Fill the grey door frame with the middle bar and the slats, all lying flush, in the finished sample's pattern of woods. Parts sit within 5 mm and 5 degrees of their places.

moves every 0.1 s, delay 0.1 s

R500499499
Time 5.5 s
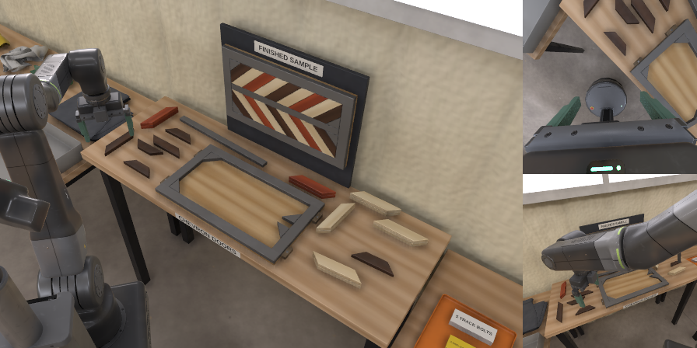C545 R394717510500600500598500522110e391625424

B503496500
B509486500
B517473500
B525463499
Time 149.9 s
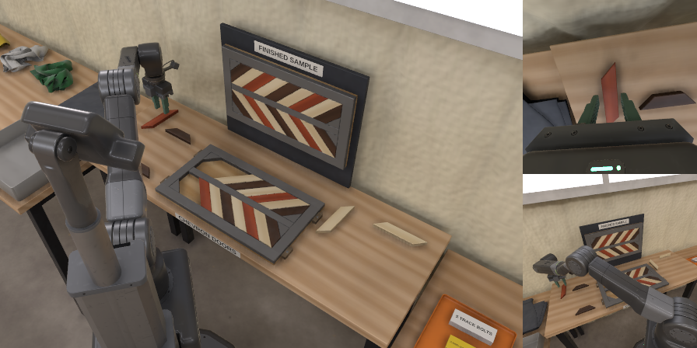C545 R408770611500600500577500436039e406684522

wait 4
R501499499
hold
hold
hold
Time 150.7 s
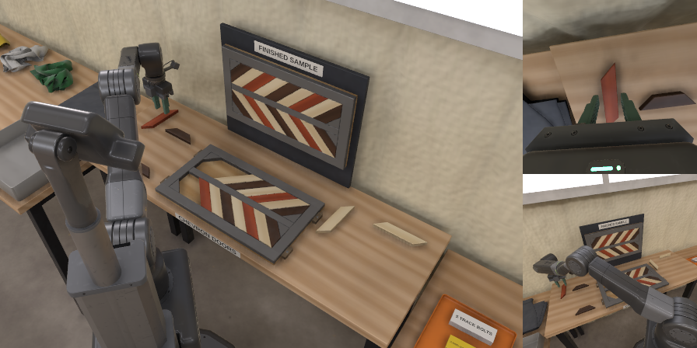C545 R408770611500600500577500436039e406684522

R500503499
R501507499
R501512499
R500513499
R500512499
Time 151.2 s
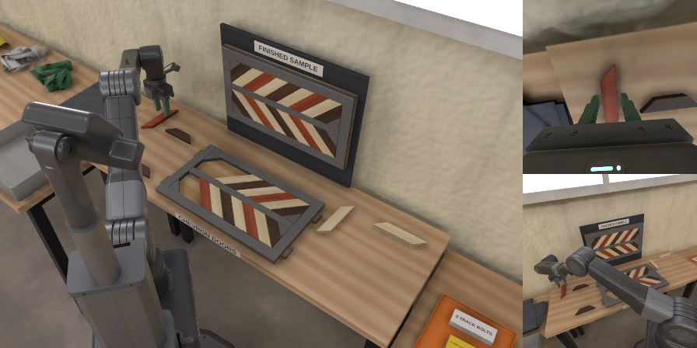C545 R408773611500600500577500436039e406685523

R500508499
hold
R500500499
R500499499500500500481
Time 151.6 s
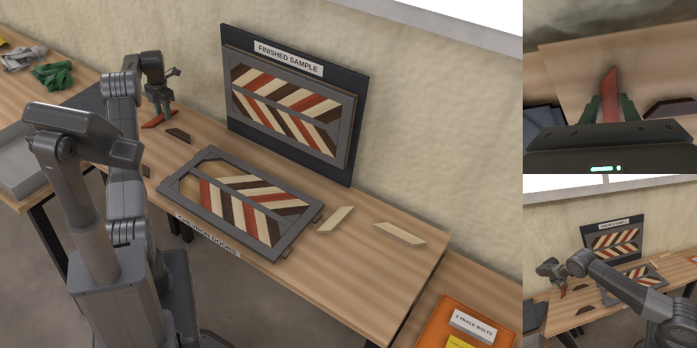C545 R408777611500600500577500436039e406687523

hold
hold
hold
R500498499
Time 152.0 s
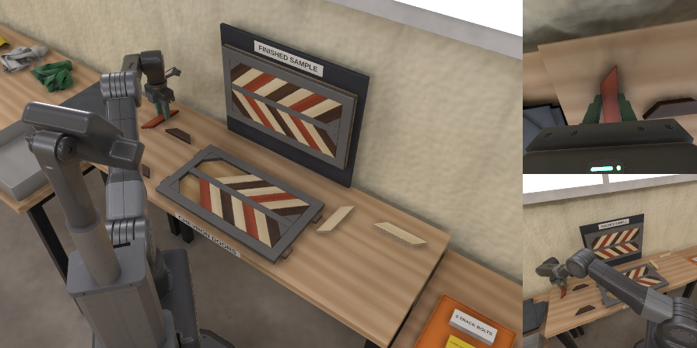C545 R408777611500600500577500436030e406687523

R500494499
R500488498
R503478495500501500500
R507471490500502500500
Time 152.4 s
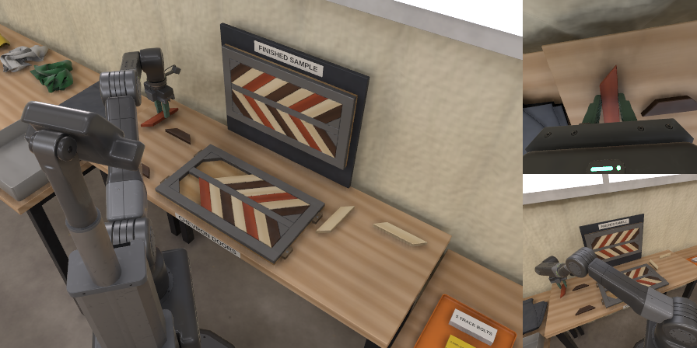C545 R408774611500600500577500436030e406686523

R517470479500505500500
R526476468500508500500
R533485461500510500500
R535494458499511500500
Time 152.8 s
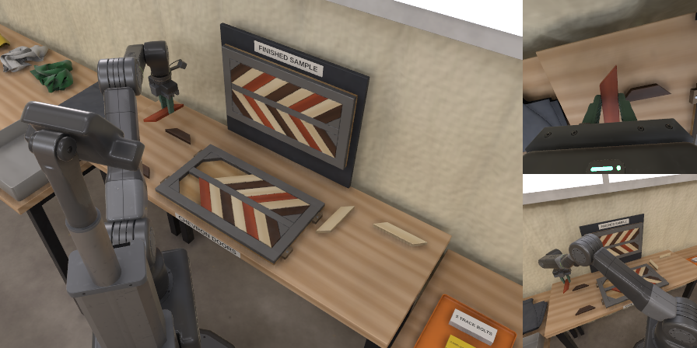C545 R417763601500600500571500429030e410671516

R536498457499511500500
R536499457500511500500
R535499457500511500500
R535499457499511500500
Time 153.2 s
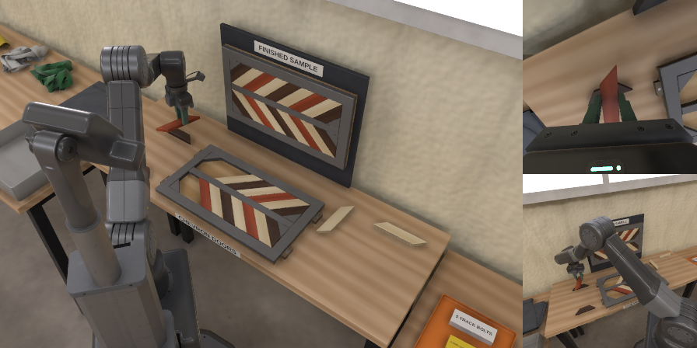C545 R433762582500600500558500418030e418657505

R535499458499511500500
R535499458500511499500
R535499457500511499500
R535499457500511500500
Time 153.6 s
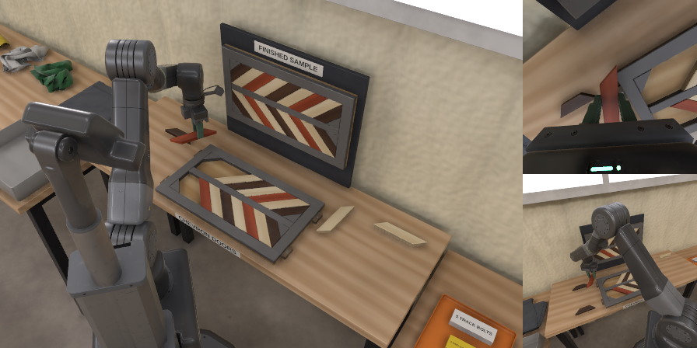C545 R449762564500600500543500410030e426648496

R536499458500511500500
R535499458499511500500
R534500458499511500500
R532501460500510499500
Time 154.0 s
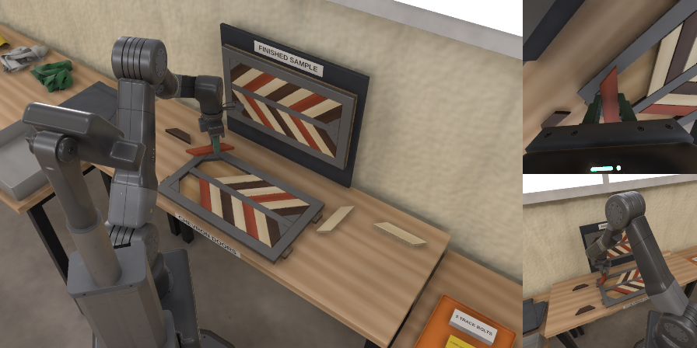C545 R465762547499600500528500404030e434641486

R528504466500508499500
R522508473500507500500
R514512482500505500500
R507513490
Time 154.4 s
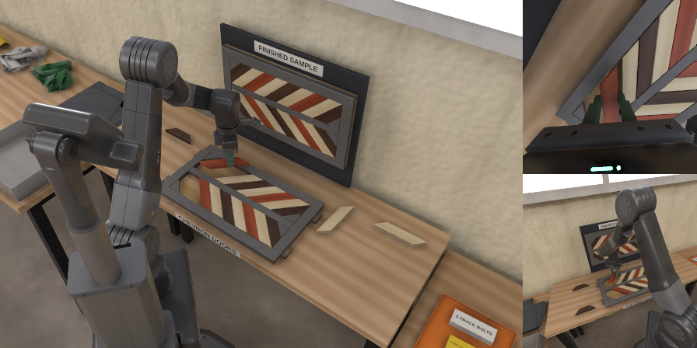C545 R476765533499600500516500401030e440639481

R502510495
R500506498
R499503499
R499501499
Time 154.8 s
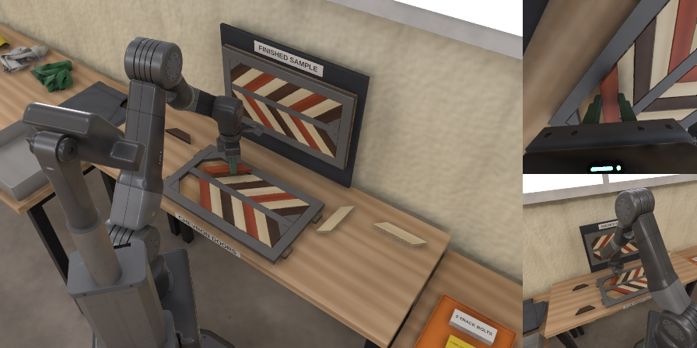C545 R478769532500600500515500401030e442640482

R499500499
R499500499500501500500
hold
hold
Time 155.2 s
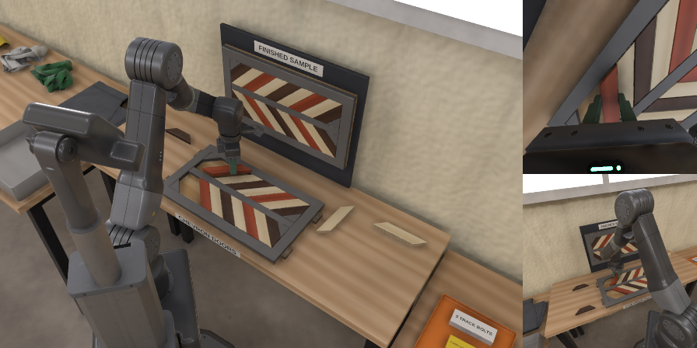C545 R477770532500600500514500401030e443641483

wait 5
R499500500
R499502500500499500500
R499504499
R500505499
R500504498
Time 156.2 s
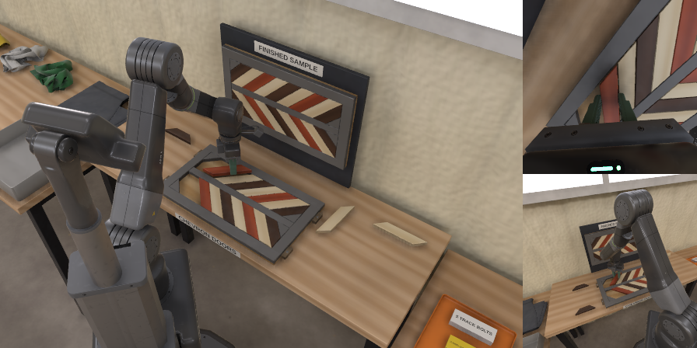C545 R477771532500600500515500401030e443641484

R501503497
R501502497
R501502498
R500501499500500500510
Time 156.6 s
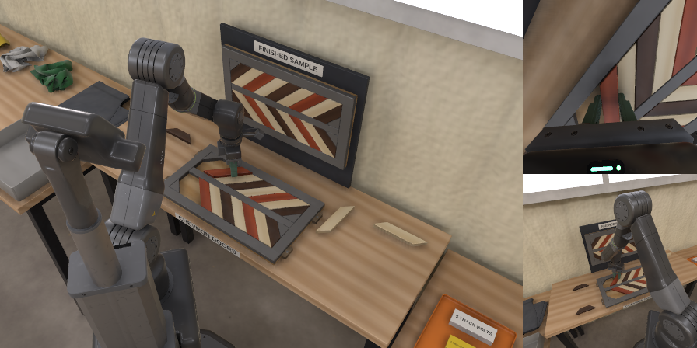C545 R478773531500600500515500401030e444642485

R499500499500500500509
hold
hold
hold
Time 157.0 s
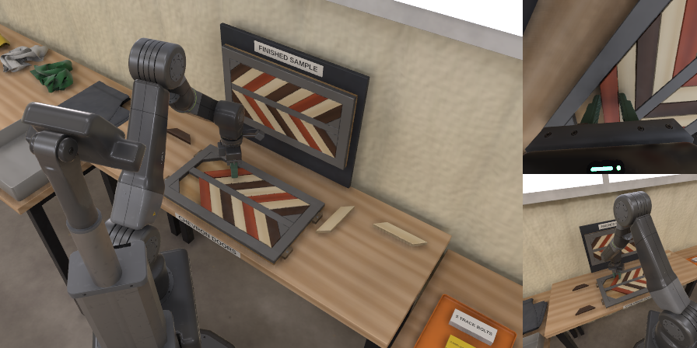C545 R478773531500600500515500401040e444642485

hold
hold
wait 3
R500494499
R501488498
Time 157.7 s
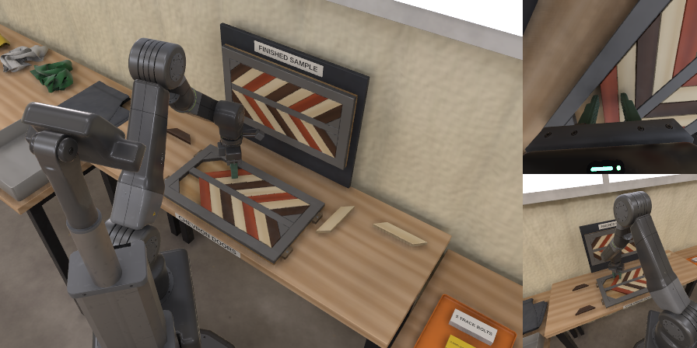C545 R478773531500600499515500401039e444642485

R506480495500498499500
R515475490500496500500
R529478483500492500500
R541485476500490500500
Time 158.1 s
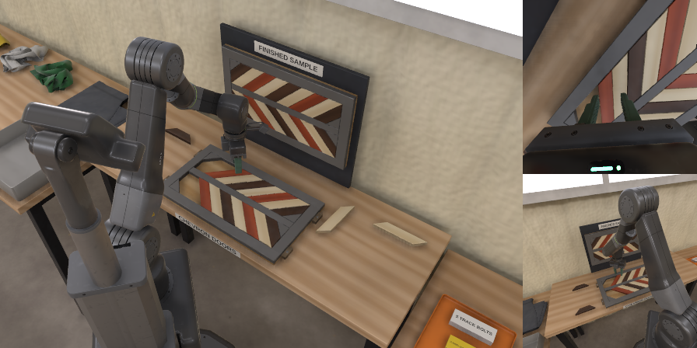C545 R483764529500600500519500402039e444639480

R547493473500489500500
R548498472500488500500
R548500472500487499500
R548499472500488499500
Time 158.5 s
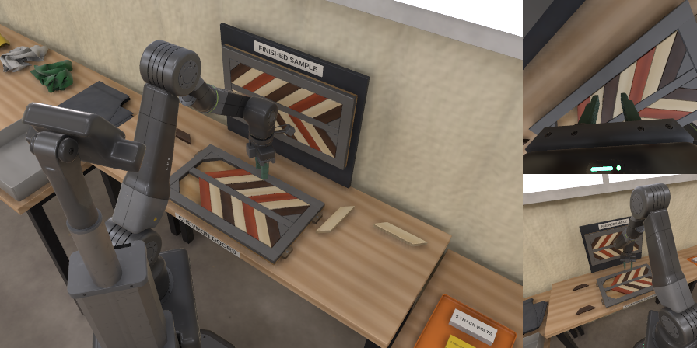C545 R504762518499600500536500407039e453638474

R548499473500488499500
R548499472500488500500
R548500472500488500500
R548499473500488499500
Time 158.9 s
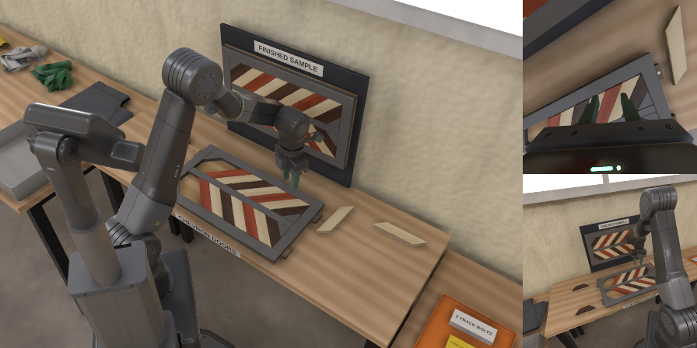C545 R528762505499600500555501416039e468642469

R548499473499488499500
R547500473499488499500
R544502475500489499500
R539504477500490500500
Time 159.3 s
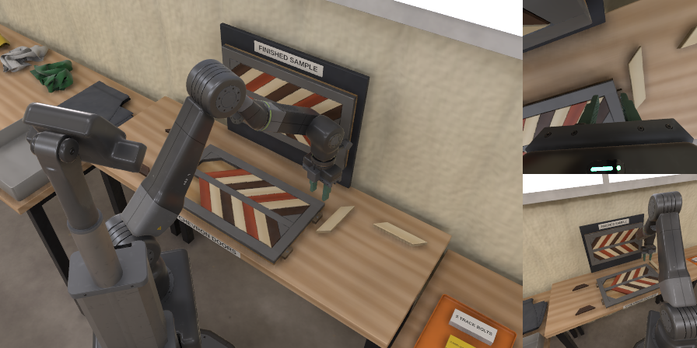C545 R549762493500600500569500427039e480648466

R531508482500492500500
R521512487500495499500
R511512493500497499500
R504510497
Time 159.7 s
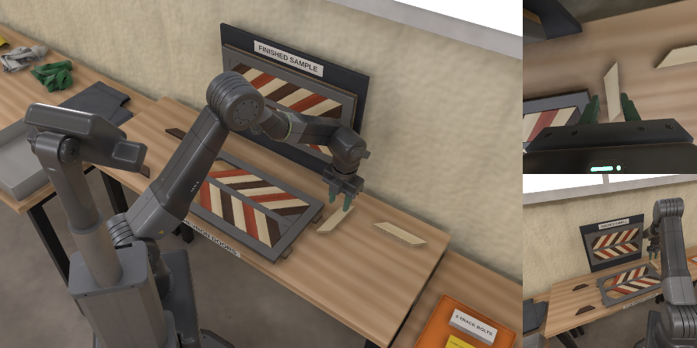C545 R559766488500600500575500433039e487653464

R500507500
R499504500
R499502500
hold
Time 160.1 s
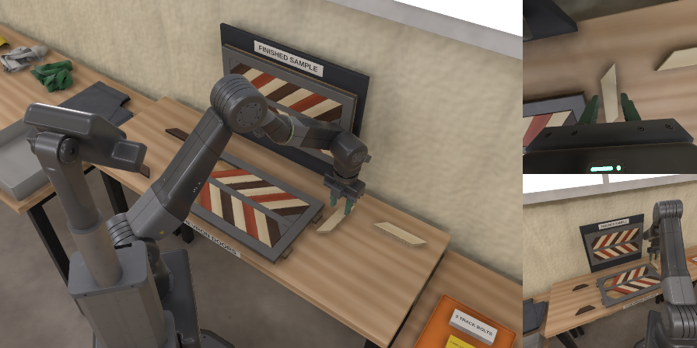C545 R560769488500600500575500434039e489655465

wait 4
R499499501
hold
hold
hold
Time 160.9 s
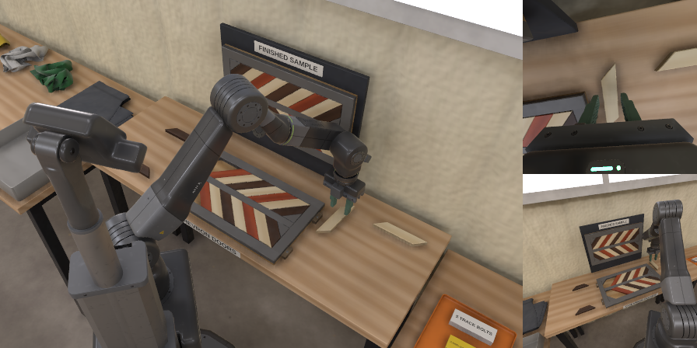C545 R560769488500600500575500434039e489655465

R499504500
R499509500
R499513500
R499514500
R499512500
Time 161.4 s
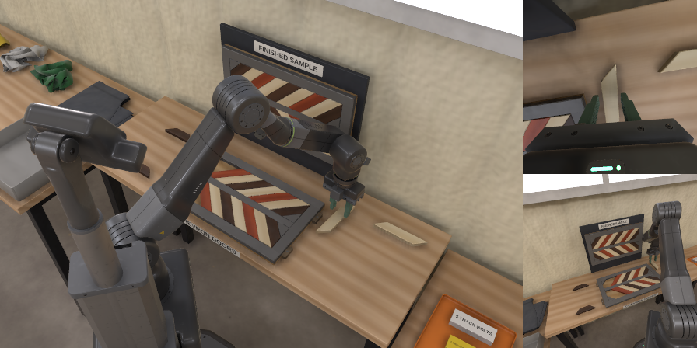C545 R560773488500600500575500434039e490657466

R499508500
hold
R499500500
R499499500500500500481
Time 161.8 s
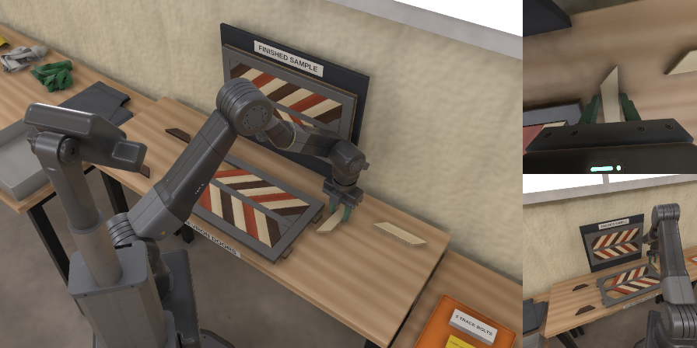C545 R560777488500600500575500434039e492659467

hold
hold
hold
hold
hold
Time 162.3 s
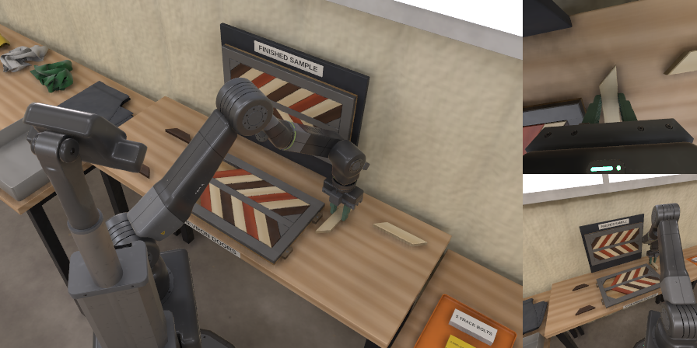C545 R560777488500600500575500434030e492659467

R499499499
R499494499
R498488500
R495479502
R490472505500502500500
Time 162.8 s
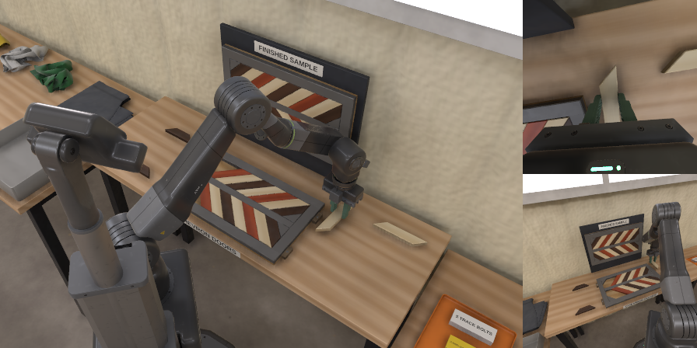C545 R559774488500600500575500434030e491657466

R477470512500505500500
R464476520500508500500
R456486525500510500500
R453494526500510500500
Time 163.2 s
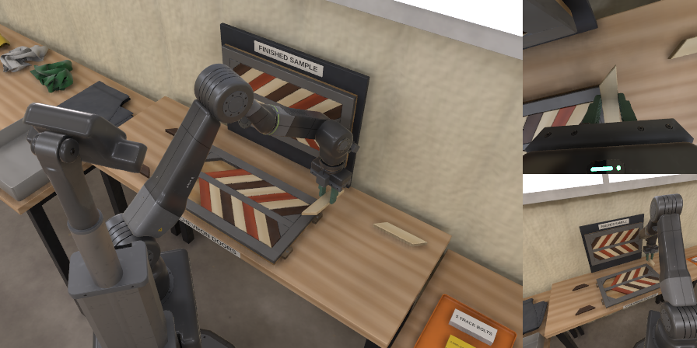C545 R548763495500600500569500427030e481649466

R452498526500510500500
R452499527500511500500
R452500527500511501500
R452500526501510501500
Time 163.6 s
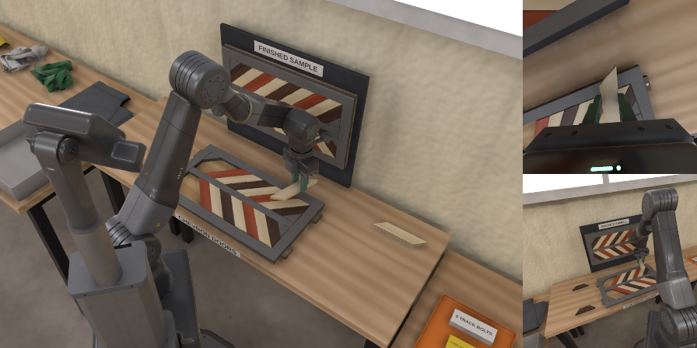C545 R527762506501600499556499417030e468643470

R452499526501510500500
R452499526500511500500
R451499526500511501500
R452499526500511501500
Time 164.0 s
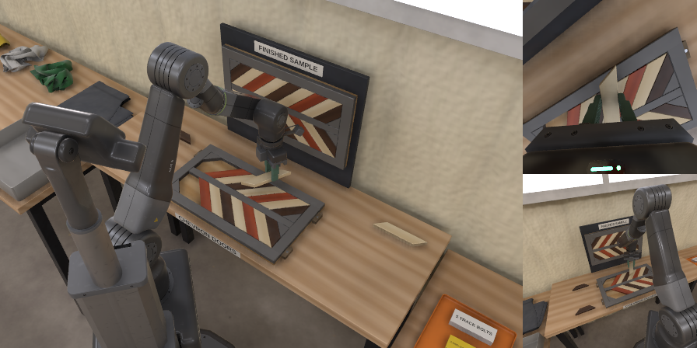C545 R506762518501600499542499409030e457639473

R452499526501510500500
R452500526501510500500
R454500525500510501500
R457501524500510501500
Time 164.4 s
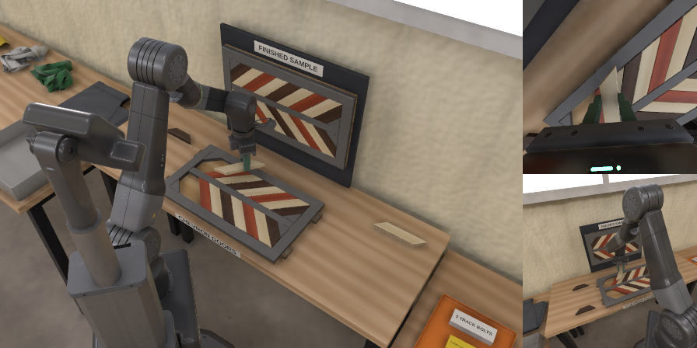C545 R485762529501600500527500404030e446638477

R462505520500509500500
R469509516501507500500
R480511510501504500500
R489512505
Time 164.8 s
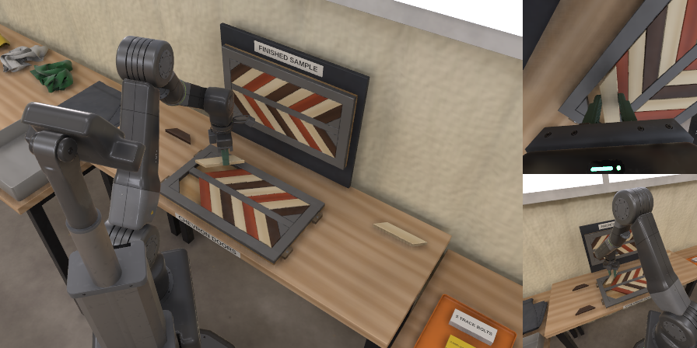C545 R470765537500600500516500401030e438639482

R496510501500501501500
R499506499
R500503499
hold
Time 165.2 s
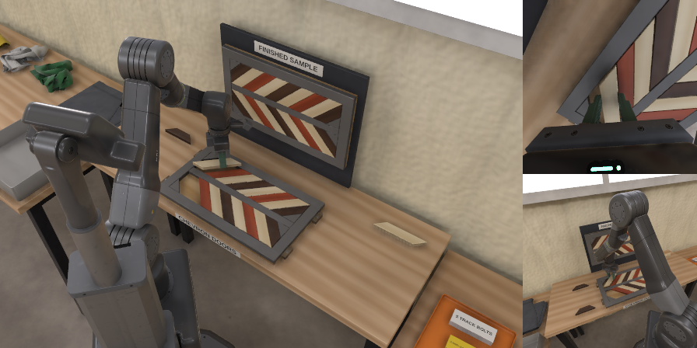C545 R469769538500600500514500401030e438641485

R499500499
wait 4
R500499498
hold
hold
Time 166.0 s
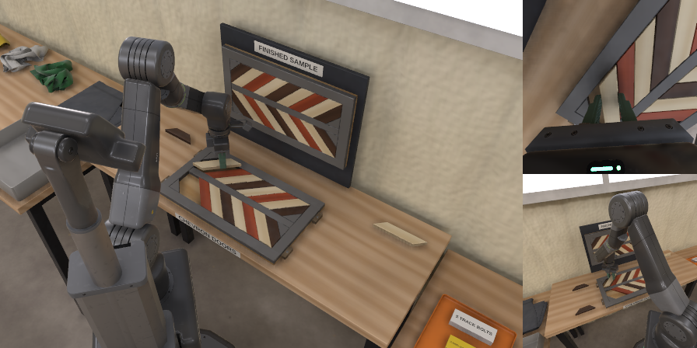C545 R469770538500600500514500401030e438641486

hold
R500500498
R500503498
R500505498500501500500
R500505499
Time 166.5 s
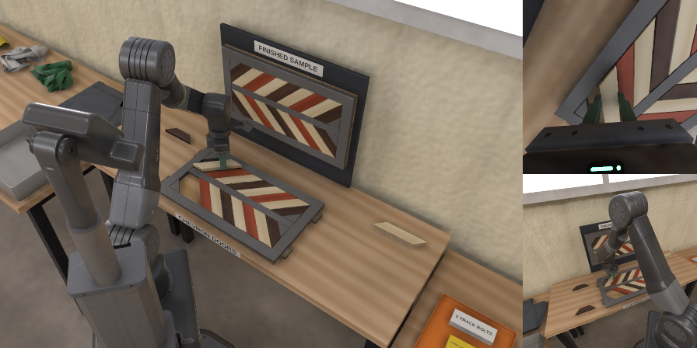C545 R469771538500600500514500401030e438642486

R500504499
R500503499
R500502498
R500501498
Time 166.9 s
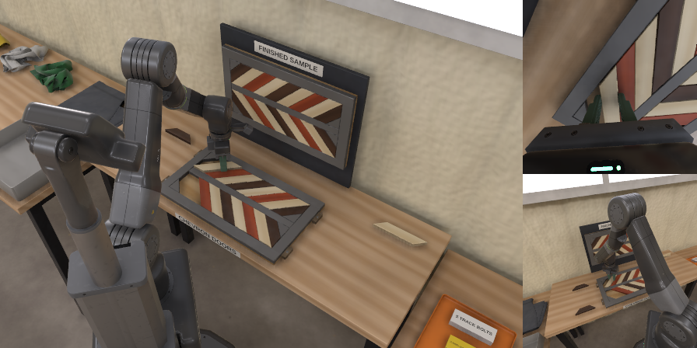C545 R469773538500600500514500401030e439643487

R500500498500500499510
R499500499500500499509
R499499499
hold
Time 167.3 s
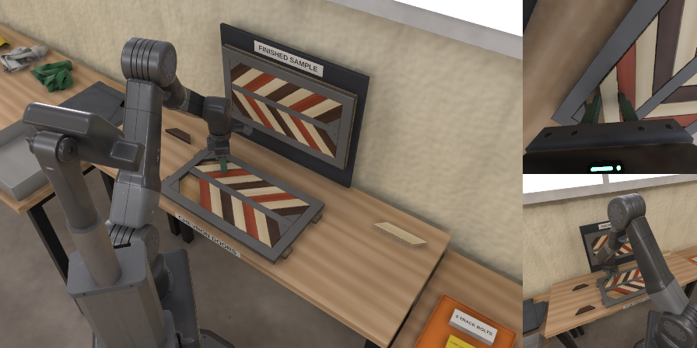C545 R469774538500600500514499401040e439643488

hold
hold
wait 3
R499495499
R500488498
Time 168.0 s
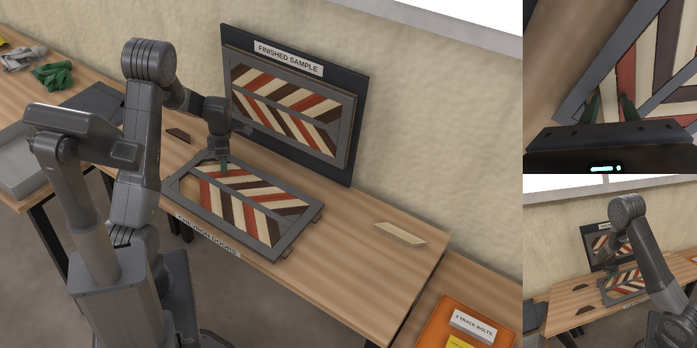C545 R469773538500600499514499401039e439643488

R506480495500501500500
R514475490500503500500
R526478482500505500500
R537485475500506500500
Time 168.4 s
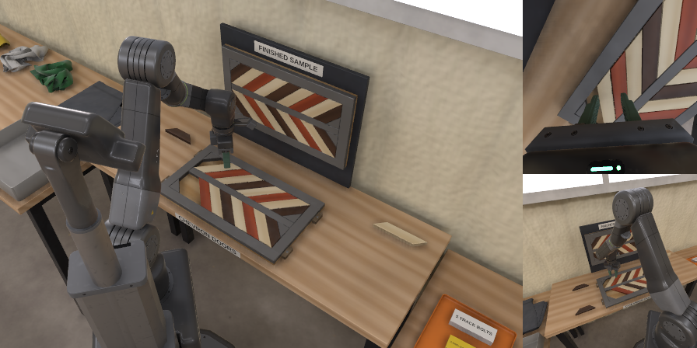C545 R474765535500600500511500401039e439639482

R544493471500507500500
R546498470500507500500
R545499471500507500500
R545499471500508500500
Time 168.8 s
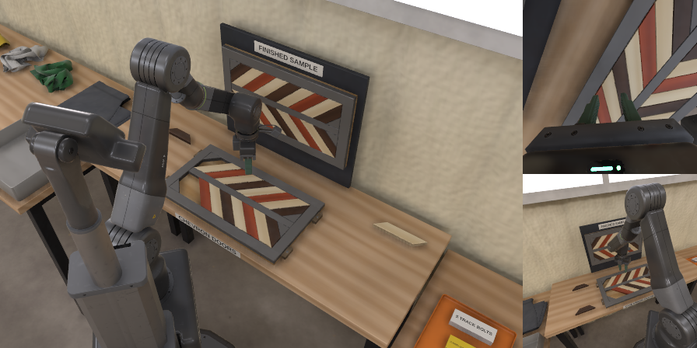C545 R493762523500600500500500400039e447638476

R545499470500508499500
R545500470500507499500
R545499471500507499500
R546499471500508499500
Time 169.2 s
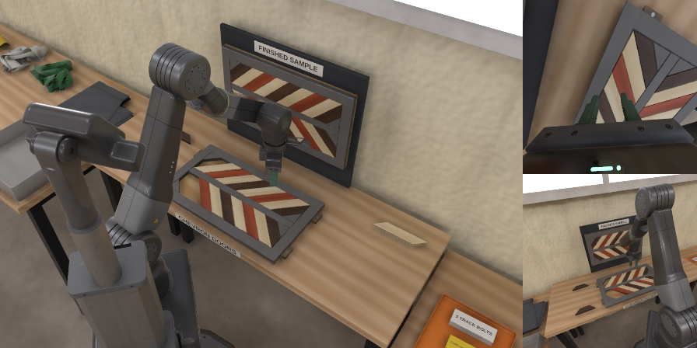C545 R513762511500600500489500401039e458639472

R545500470499508500500
R545500470499508500500
R545499471500507499500
R545499471500507499500
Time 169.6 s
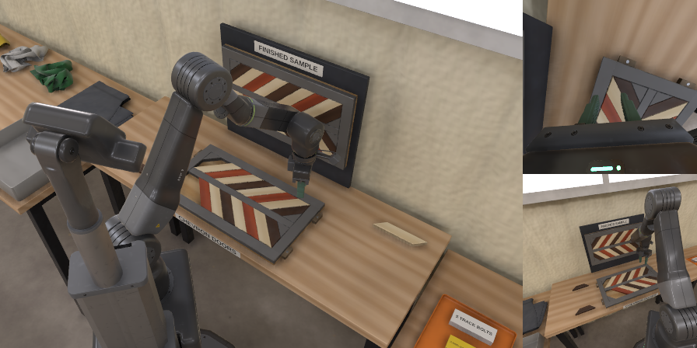C545 R534762498500600500477500403039e470642468

R545499471500508500500
R545500471500508500500
R545500471500507499500
R545499471500507499500
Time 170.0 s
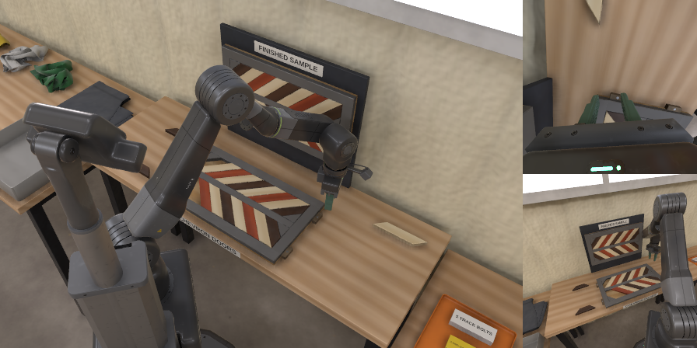C545 R554762486499600500466500406039e482648463

R545499471500508499500
R545499471500508500500
R545499471499507500500
R545500472499507499500
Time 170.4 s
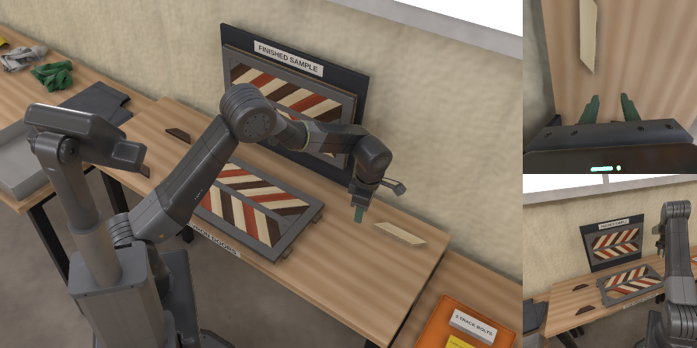C545 R577762472499600500455500411039e497659457

R546500474500508499500
R547499478500508499500
R544500490500507499500
R538502502500507500500
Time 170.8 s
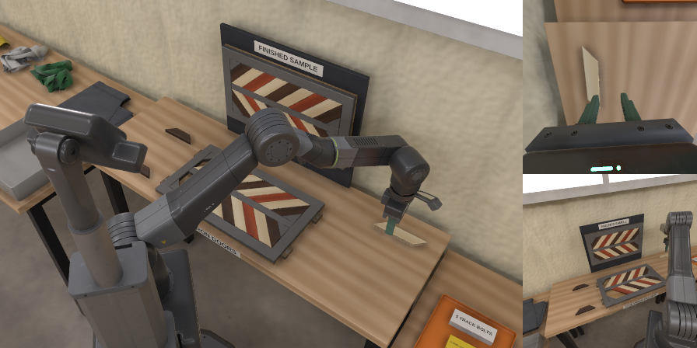C545 R598762464500600500445500417039e510674453

R526508509500505500500
R515515509500503499500
R506514506
R502511503
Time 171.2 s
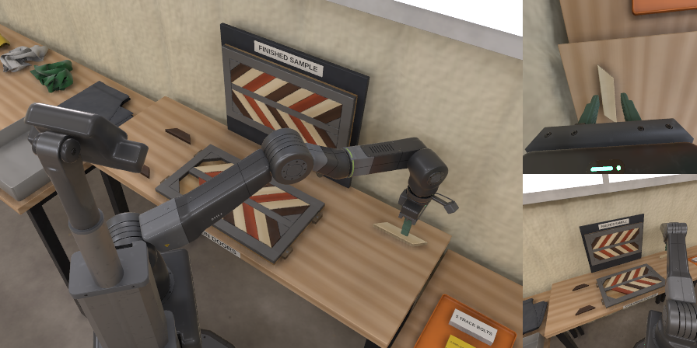C545 R606767467500600500440500420039e516685455

R500506501
R499503501
R499501500
hold
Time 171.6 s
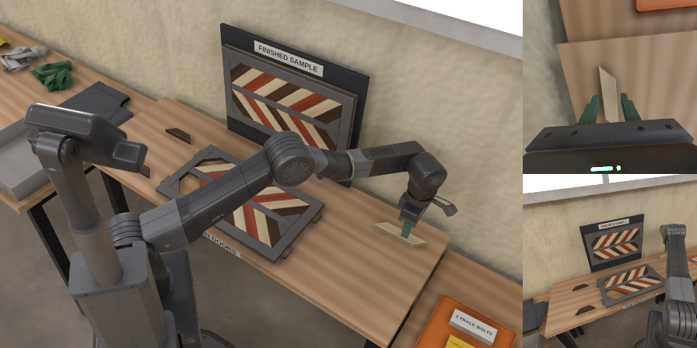C545 R606770467500600500440500420039e516688456

hold
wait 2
R498499501
hold
R498499501
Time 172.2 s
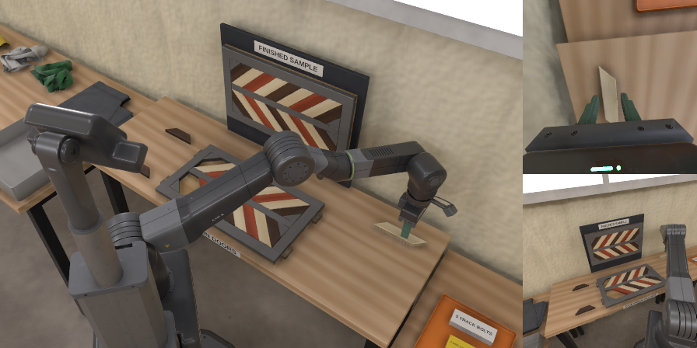C545 R606770467500600500440500420039e516688456

hold
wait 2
R498503501
R498508502
R498512501
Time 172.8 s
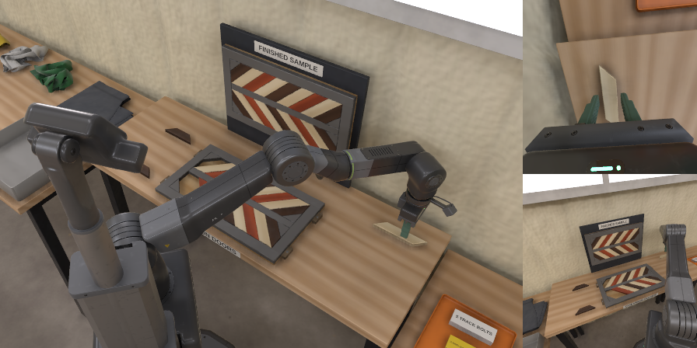C545 R606770467500600500440500420039e516687456

R498514500
R499512500
R499508500
R499503500
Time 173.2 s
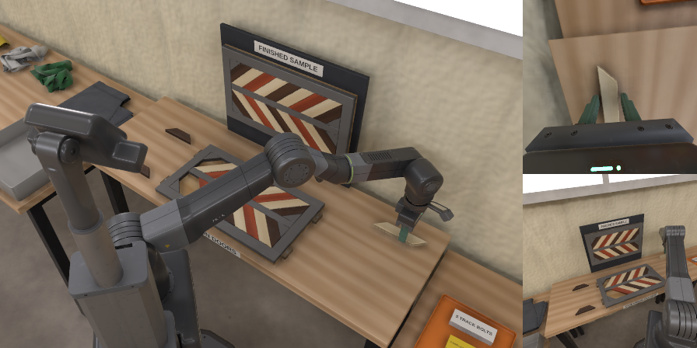C545 R606776468500600500440500420039e517690456

hold
R499499500500500500481
hold
hold
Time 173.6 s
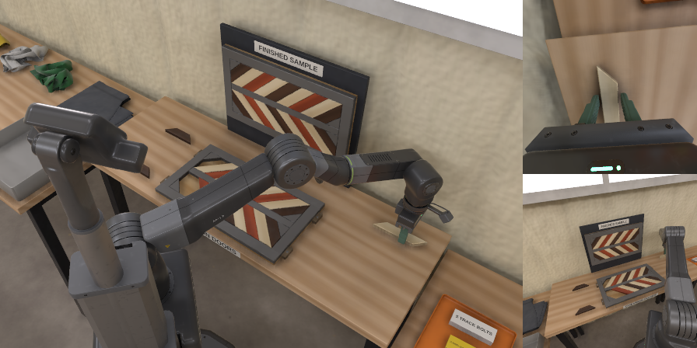C545 R606777468500600500440500420039e517690456

hold
hold
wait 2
R499494500
R498488501
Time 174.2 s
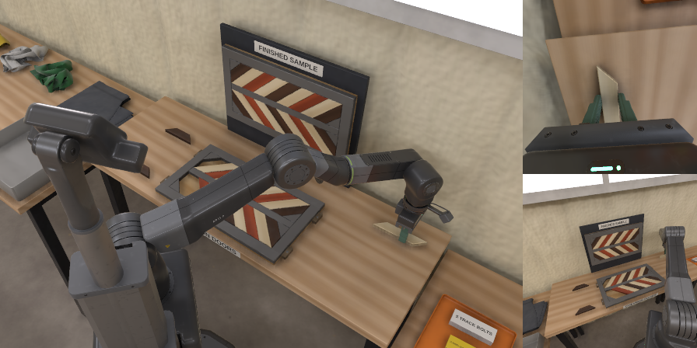C545 R606777468500600500440500420030e517690456

R494478501500501500500
R488471503500502500500
R474470507500504500500
R460476511500505500500
